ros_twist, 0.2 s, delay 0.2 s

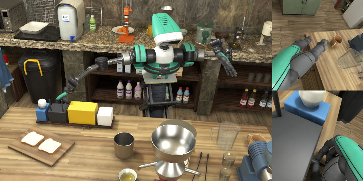R 416 -803 37, 31 6 -95, -28 -95 -15, 2, tips 19 34 107, 18 57 109, 7 45 63, -10 43 55, -22 42 51. L 501 287 334, 63 -50 -59, -38 -86 34, 48, tips 69 -87 87, 34 -144 97, 5 -157 98, -23 -148 94, -49 -123 83. Base. Camera 2040 -571 1209, -83 15 -54, 16 99 3

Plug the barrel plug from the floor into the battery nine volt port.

right_twist: {linear: {x: -0.059, y: 0.011, z: 0.126}, angular: {x: -0.09, y: 0.02, z: 0.26}}
right_gripper: {position: 0.011}
right_thumb: {thumb_x: -0.002, thumb_y: -0.010, thumb_z: 0.004}
right_index: {index_x: -0.002, index_y: 0.024, index_z: 0.003}
right_middle: {middle_x: 0.000, middle_y: -0.008, middle_z: 0.030}
right_ring: {ring_x: 0.003, ring_y: -0.006, ring_z: 0.017}
right_little: {little_x: 0.000, little_y: -0.007, little_z: 0.019}
left_twist: {linear: {x: 0.000, y: 0.000, z: 0.000}, angular: {x: 0.00, y: 0.00, z: 0.00}}
left_gripper: {position: 0.048}
left_thumb: {thumb_x: 0.000, thumb_y: 0.000, thumb_z: 0.000}
left_index: {index_x: 0.000, index_y: 0.000, index_z: 0.000}
left_middle: {middle_x: 0.000, middle_y: 0.000, middle_z: 0.000}
left_ring: {ring_x: 0.000, ring_y: 0.000, ring_z: 0.000}
left_little: {little_x: 0.000, little_y: 0.000, little_z: 0.000}
cmd_vel: {linear: {x: 0.000, y: 0.000}, angular: {z: 0.00}}
